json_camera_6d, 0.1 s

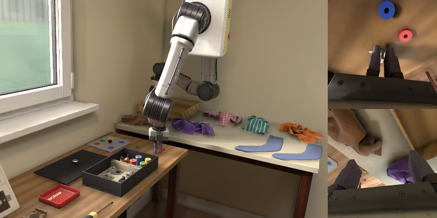R -29 -72 1953, -6 96 26, 79 -11 60, 94. L -30 199 1618, -6 96 26, 100 5 7, 12. Base. Camera 638, 6 -96 -26
{"right": {"position": [-0.029, -0.072, 1.953], "rotation": [-0.609, -0.242, 0.755, 0.791, -0.107, 0.603], "gripper": 0.094}, "left": {"position": [-0.030, 0.199, 1.618], "rotation": [-0.058, -0.260, 0.964, 0.996, 0.045, 0.073], "gripper": 0.012}, "base": [0.000, 0.000, 0.000]}

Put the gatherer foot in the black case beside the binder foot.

{"right": {"position": [-0.030, -0.071, 1.953], "rotation": [-0.609, -0.242, 0.755, 0.790, -0.107, 0.603], "gripper": 0.094}, "left": {"position": [-0.030, 0.199, 1.617], "rotation": [-0.058, -0.260, 0.964, 0.996, 0.045, 0.073], "gripper": 0.000}, "base": [0.000, 0.000, 0.000]}
